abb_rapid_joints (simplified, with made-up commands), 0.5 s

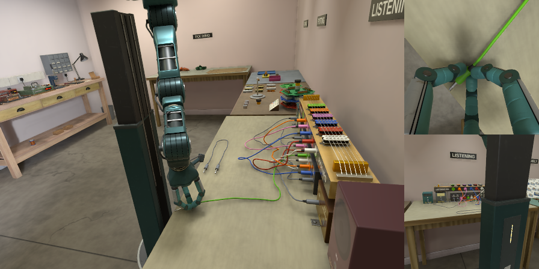R joints 77 40 38 -2 -115 -15, 196 -417 24, 13 0 -99, 43 -90 6, 6, tips 0 -18 152, 6 4 148, -8 4 149. Torso joints 811. Base. Camera 345 -1006 505, -14 91 -38, 99 11 -10
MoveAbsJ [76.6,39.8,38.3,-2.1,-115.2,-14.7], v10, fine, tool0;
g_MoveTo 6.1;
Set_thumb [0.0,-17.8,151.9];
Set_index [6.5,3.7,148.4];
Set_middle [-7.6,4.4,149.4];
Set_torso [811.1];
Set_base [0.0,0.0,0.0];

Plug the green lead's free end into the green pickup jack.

MoveAbsJ [86.3,26.8,65.9,7.1,-114.4,-46.6], v300, fine, tool0;
g_MoveTo 0.0;
Set_thumb [0.0,0.5,142.8];
Set_index [-9.0,-5.5,136.9];
Set_middle [9.1,-5.3,137.3];
